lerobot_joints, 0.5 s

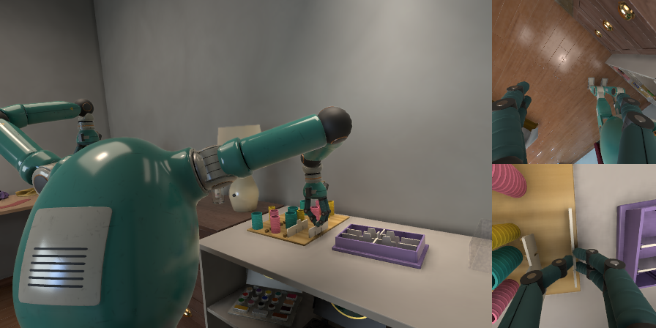R joints 96 114 -92 111 99 -70 141, 371 -512 53, -4 -5 -100, -57 -82 6, 0, tips 0 -7 145, 12 7 146, -12 8 146. L joints 32 124 12 107 -52 97 -60, 376 379 300, 0 0 -100, 0 -100 0, 126, tips 0 75 145, 12 -74 147, -12 -74 147. Torso joints 408. Base. Camera -668 -456 404, 98 18 -12, 17 -98 -7
{"right_j1.pos": 96.4, "right_j2.pos": 114.3, "right_j3.pos": -92.4, "right_j4.pos": 110.8, "right_j5.pos": 98.9, "right_j6.pos": -70.0, "right_j7.pos": 141.1, "right_grip.pos": 0, "right_thumb_x.pos": 0.0, "right_thumb_y.pos": -7.4, "right_thumb_z.pos": 144.8, "right_index_x.pos": 11.5, "right_index_y.pos": 7.1, "right_index_z.pos": 146.5, "right_middle_x.pos": -11.5, "right_middle_y.pos": 7.5, "right_middle_z.pos": 146.1, "left_j1.pos": 31.8, "left_j2.pos": 124.4, "left_j3.pos": 12.3, "left_j4.pos": 106.7, "left_j5.pos": -52.5, "left_j6.pos": 97.3, "left_j7.pos": -60.1, "left_grip.pos": 100, "left_thumb_x.pos": 0.0, "left_thumb_y.pos": 75.1, "left_thumb_z.pos": 145.4, "left_index_x.pos": 11.5, "left_index_y.pos": -74.1, "left_index_z.pos": 146.5, "left_middle_x.pos": -11.5, "left_middle_y.pos": -74.1, "left_middle_z.pos": 146.5, "t1.pos": 407.6, "forward.pos": 0.0, "left.pos": 0.0, "turn_left.pos": 0.0}

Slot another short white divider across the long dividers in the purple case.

{"right_j1.pos": 102.2, "right_j2.pos": 123.0, "right_j3.pos": -92.6, "right_j4.pos": 109.0, "right_j5.pos": 101.9, "right_j6.pos": -77.4, "right_j7.pos": 130.0, "right_grip.pos": 0, "right_thumb_x.pos": 0.0, "right_thumb_y.pos": 17.4, "right_thumb_z.pos": 129.4, "right_index_x.pos": 11.5, "right_index_y.pos": -12.9, "right_index_z.pos": 135.6, "right_middle_x.pos": -11.5, "right_middle_y.pos": -10.2, "right_middle_z.pos": 136.5, "left_j1.pos": 31.5, "left_j2.pos": 124.5, "left_j3.pos": 12.4, "left_j4.pos": 106.9, "left_j5.pos": -52.4, "left_j6.pos": 97.1, "left_j7.pos": -60.0, "left_grip.pos": 100, "left_thumb_x.pos": 0.0, "left_thumb_y.pos": 75.1, "left_thumb_z.pos": 145.4, "left_index_x.pos": 11.5, "left_index_y.pos": -74.1, "left_index_z.pos": 146.5, "left_middle_x.pos": -11.5, "left_middle_y.pos": -74.1, "left_middle_z.pos": 146.5, "t1.pos": 408.3, "forward.pos": -0.1, "left.pos": 0.0, "turn_left.pos": 0.0}
